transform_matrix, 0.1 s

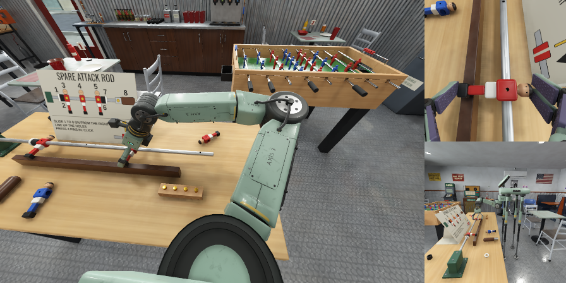R 541 362 63, -3 57 -82, 100 1 -3, 114. Base. Camera 235 8 494, 67 7 -74, 10 -99 0
matrix: 0.005 0.999 -0.033 0.541 0.821 0.015 0.571 0.362 0.571 -0.030 -0.820 0.063; gripper: 0.114
base: 0.000 0.000 0.000

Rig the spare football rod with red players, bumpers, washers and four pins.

matrix: 0.005 1.000 -0.031 0.541 0.817 0.014 0.577 0.422 0.577 -0.028 -0.816 0.063; gripper: 0.100
